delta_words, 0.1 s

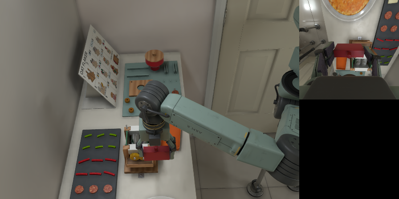R -21 800 530, 1 100 0, -100 1 -1, 81. Camera 1728, -4 73 69, 100 5 0

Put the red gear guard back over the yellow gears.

R left 41 up 21 away 15 tipaway 0 close 9
